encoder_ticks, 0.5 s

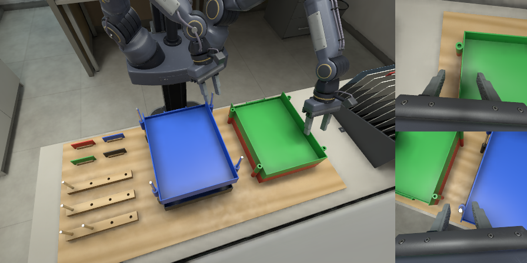R joints -39 31 3 113 -45 33 50, 419 48 215, 38 18 -91, 42 -91 0, 41. L joints 19 39 -3 84 -14 27 -14, 600 393 127, 42 0 -91, 0 -100 0, 60. Torso joints 587. Base. Camera 861 -148 749, -50 17 -85, 28 96 3
1606,2396,2080,3328,1539,2421,2613,41,2263,2488,2017,3004,1886,2359,1889,60,587,0,0,2048

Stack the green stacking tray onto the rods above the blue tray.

1584,2408,2096,3248,1578,2504,2614,60,2264,2489,2017,3003,1886,2360,1889,60,587,0,0,2048
